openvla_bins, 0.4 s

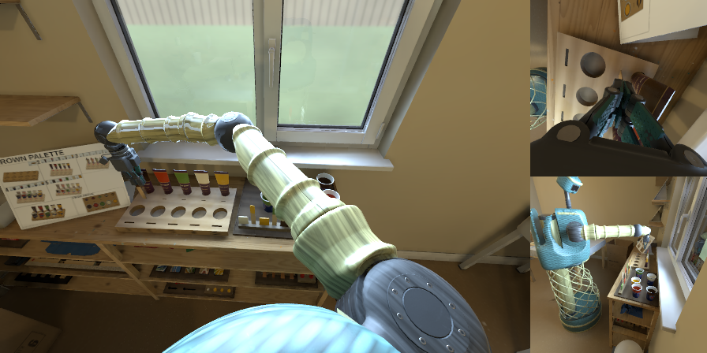R -547 20 870, 1 75 66, 5 -66 75, 1. Base. Head -37 42. Camera 741, 0 -74 -67

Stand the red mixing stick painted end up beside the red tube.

128 128 128 128 128 128 50 128 128 128 128 128
